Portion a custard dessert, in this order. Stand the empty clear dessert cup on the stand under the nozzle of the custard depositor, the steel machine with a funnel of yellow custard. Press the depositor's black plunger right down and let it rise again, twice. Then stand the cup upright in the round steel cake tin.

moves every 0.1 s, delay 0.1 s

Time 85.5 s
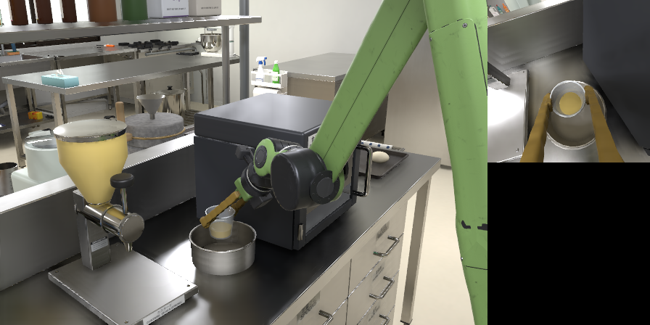C520 R483623494452570552573499568064e555478380

R501523500
R501516500
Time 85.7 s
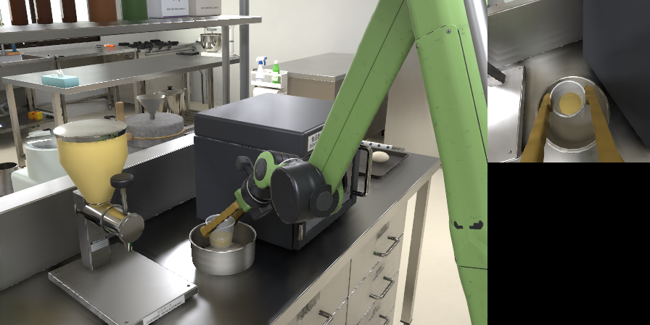C520 R483629494452570552573499568064e553481385

R501511500
R501508500
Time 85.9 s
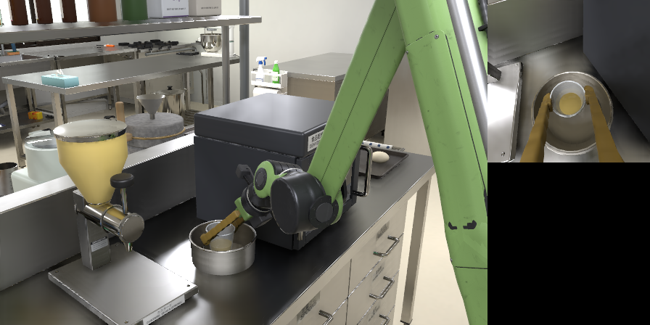C520 R483633494452570552573499568064e551483389

R501506500
R501503500
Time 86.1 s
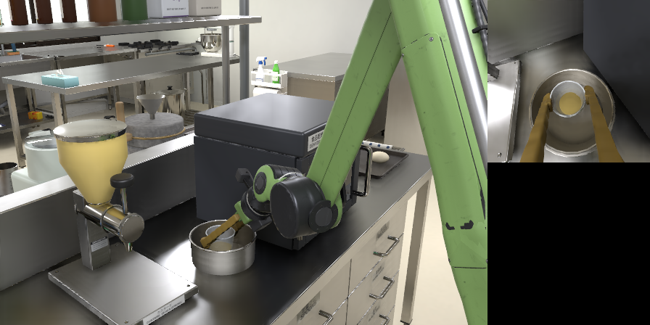C520 R483635494452570552573499568064e550484390

hold
hold
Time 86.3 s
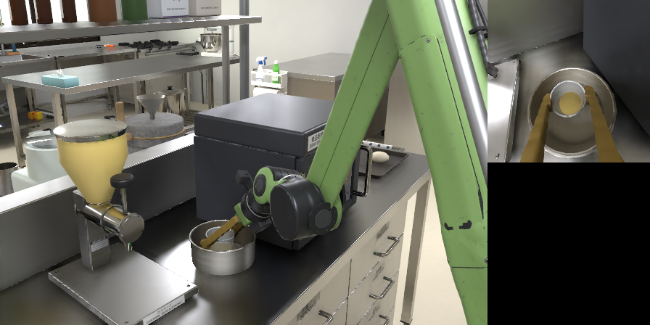C520 R482635494452571552573500568064e550484391

R501499500
hold
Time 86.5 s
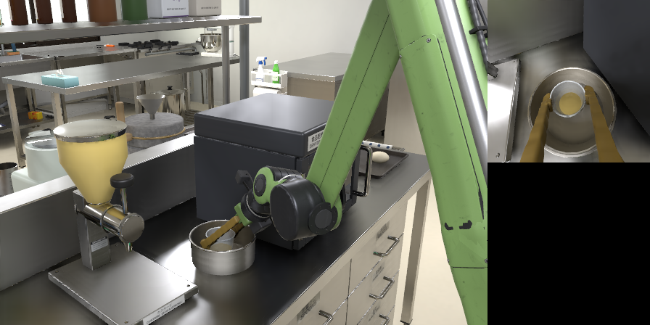C520 R482635494452571552573500568064e550484391

hold
hold
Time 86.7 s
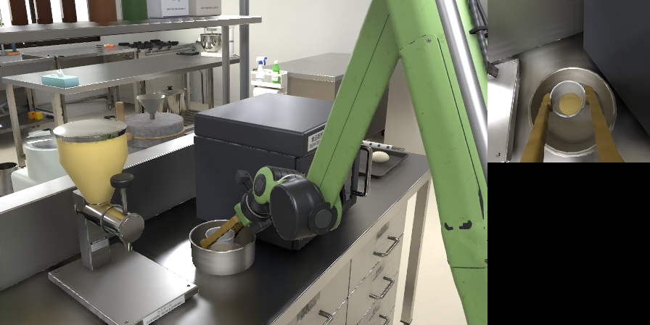C520 R482635494452571552573500568064e550484390

R501500501500500500515
hold
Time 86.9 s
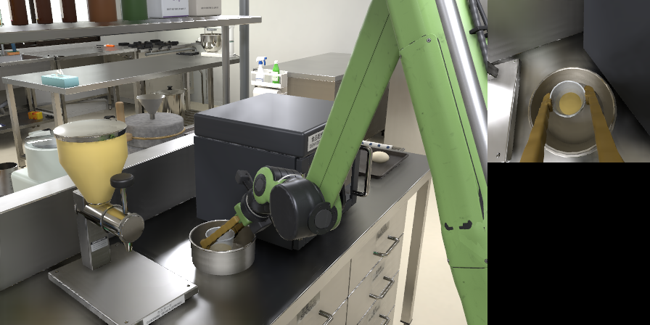C520 R482635494452571552573500568064e550484391

hold
hold
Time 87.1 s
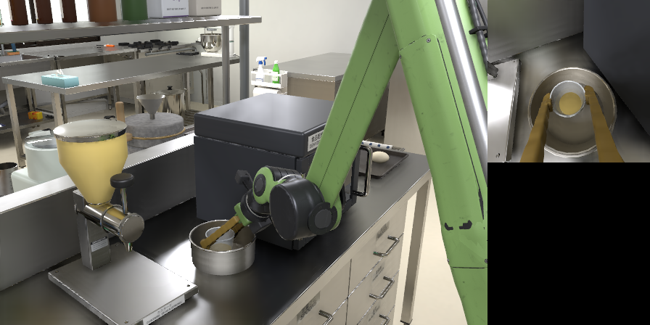C520 R482635494452571552573499568064e550484391

hold
R502499500
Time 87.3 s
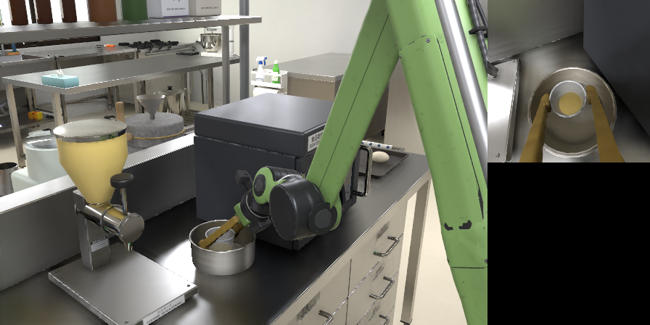C520 R482636494452571552573499568077e550484391

hold
R503493498
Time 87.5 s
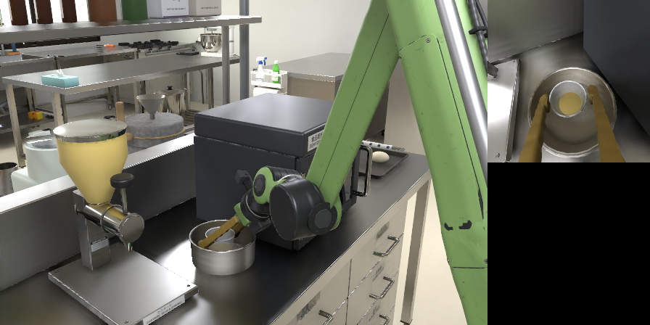C520 R482635494452571552573499568079e550484391

R506485496
R510476492
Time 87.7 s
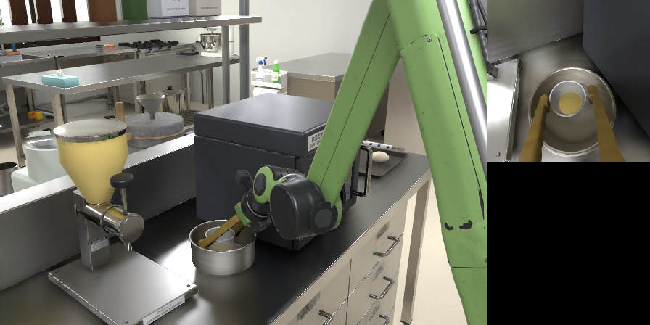C520 R483635493452571552573499568079e551483389

R512471490
R514465486
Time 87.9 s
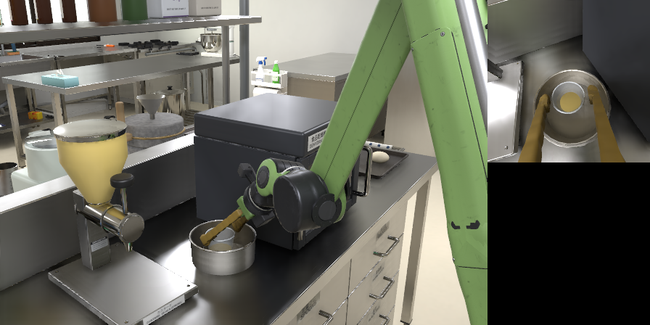C520 R484630492452571552573499568079e554480384

R517462484500500501500
R519461482
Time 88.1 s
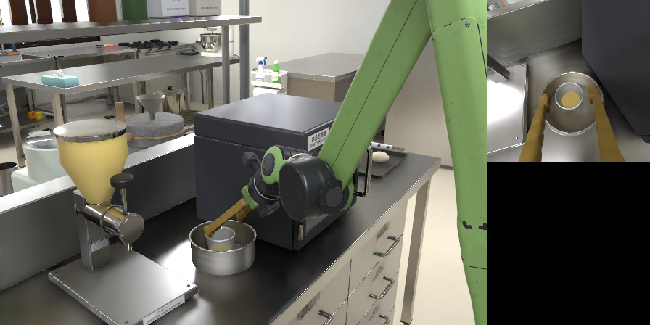C520 R487622489452571552573500568079e558476376

R519464483
R515472486
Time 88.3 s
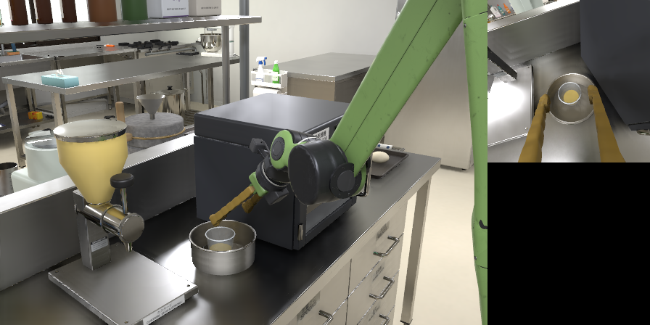C520 R491613485452571551573500568079e564473365

R511481491
R506490496
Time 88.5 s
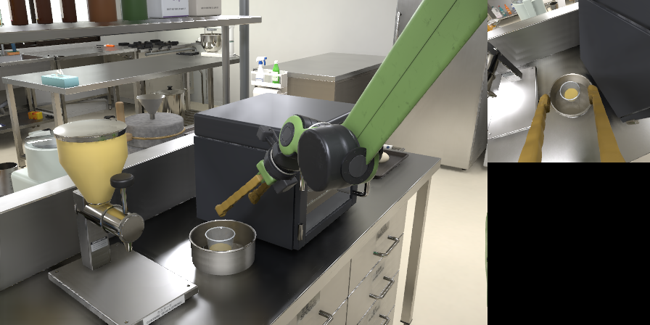C520 R494607481452571551573500568079e568471356

hold
hold
